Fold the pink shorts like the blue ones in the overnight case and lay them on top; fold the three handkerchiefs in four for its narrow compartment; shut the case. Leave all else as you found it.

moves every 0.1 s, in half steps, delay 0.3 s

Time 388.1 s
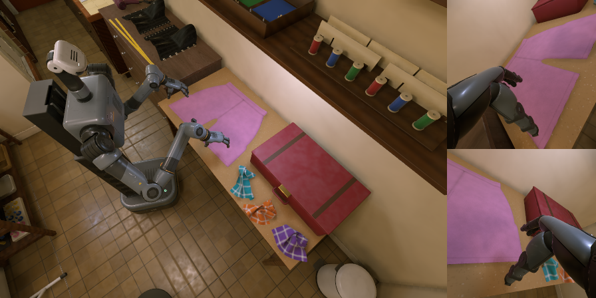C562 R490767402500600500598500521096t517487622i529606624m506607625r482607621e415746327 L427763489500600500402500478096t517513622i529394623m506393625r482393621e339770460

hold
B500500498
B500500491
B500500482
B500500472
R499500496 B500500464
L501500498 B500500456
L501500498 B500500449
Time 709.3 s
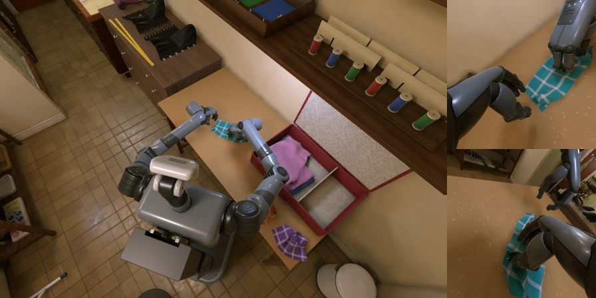C562 R520798432501600500413501549034t517522623i526572624m506572624r487540567e560730338 L482780454500600500431500428035t517479624i526428624m506428624r487459567e403748372

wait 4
R501502498
hold
R500502500
R500502500
R498502499
R498502499
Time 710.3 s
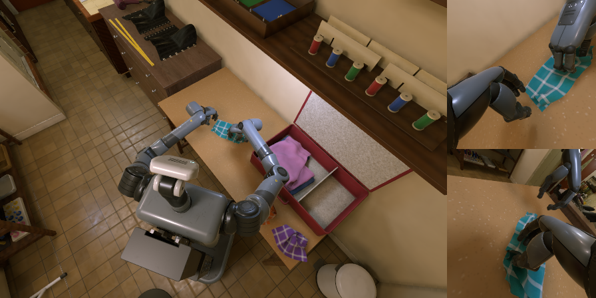C562 R520798431501600500413501549034t517522623i526572624m506572624r487540567e560730338 L482780454500600500431500428035t517479624i526428624m506428624r487459567e403748372

R500504500
hold
hold
hold
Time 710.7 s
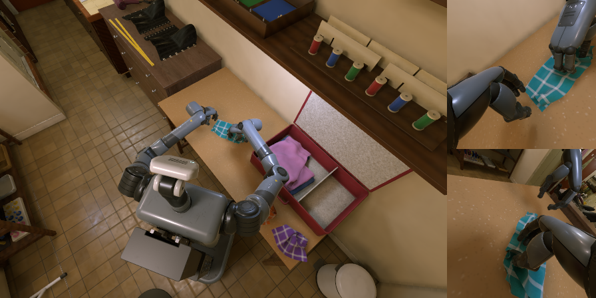C562 R519799431501600500413500549034t517522623i526572624m506572624r487540567e560730338 L482780454500600500431500428035t517479624i526428624m506428624r487459567e403748372

R500500500
R500502500
R500504500
R500506500
R500506500
hold
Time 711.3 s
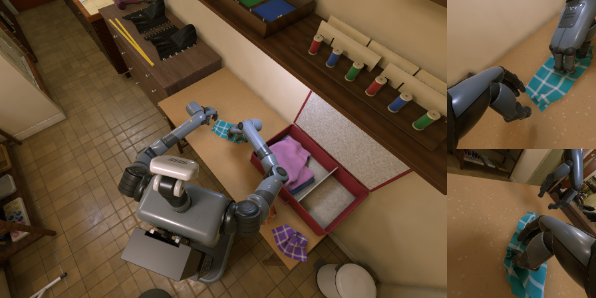C562 R520799432501600500413500549034t517522623i526572624m506572624r487540567e560730338 L482780454500600500431500428035t517479624i526428624m506428624r487459567e403748372

R500506500
hold
Ri500500501
hold
hold
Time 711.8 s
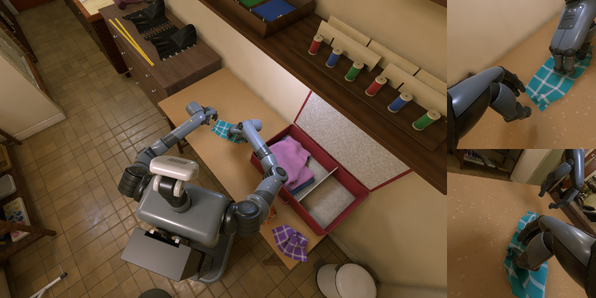C562 R519800432501600500413500549034t517521623i526571625m506572624r487540567e559731338 L482780453501600500431501428035t517479624i526428624m506428624r487459567e403748372

hold
R503506497t501494500i501508500m500506500
R505506497t501487500i501515500m500511500
R507506496t501480500i502523499m500516500
R507504496t500480499i502522499
R506504495t500484499i502517498
R506504495i500505499m500504500
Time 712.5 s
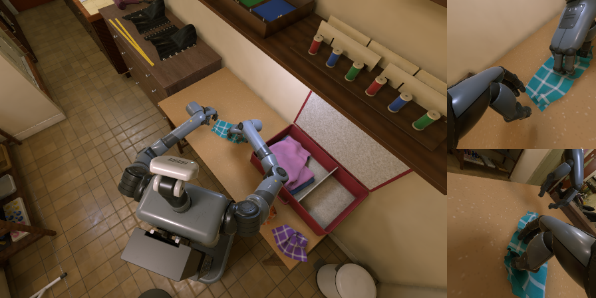C562 R520800431500600500413500549049t517514624i527579625m506580624r487540567e559731338 L482780453501600500431501428035t517479624i526428624m506428624r487459567e403748372

R506504495t500499500i500497501m500500501
R507504496t500515501i499490502m500494500r500500498
R507504496t500529500i499485502m500487499r500500497
R510504495t501538496i499482500m500482497r500500497 L502500501
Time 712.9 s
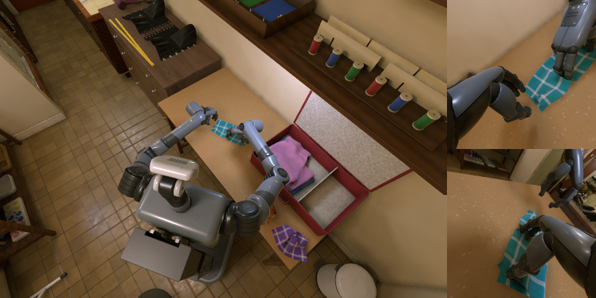C562 R521800431500600501413500549081t517496623i528598623m506589624r487540567e560731337 L482780454500600500431501428035t517479624i526428624m506428624r487459567e403748372

R507506496t502528497i499486500m500487498r500500497
R507506496t501513497i499488498m500490499r500500497
R507506496t500501500i499490499m500493501r500500497
Rt499496501r500500497
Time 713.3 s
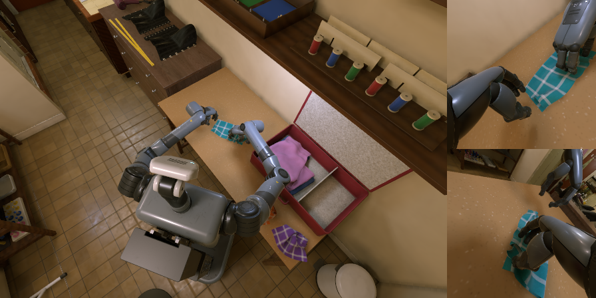C562 R522800430501600501413500549034t517527622i527582625m506574622r487540564e561731336 L482780453501600500431501428035t517479624i526428624m506428624r487459567e403748372

Rt499495502r500500497
Rt499495502m500498501r500501498
hold
Rt500497501r500501501
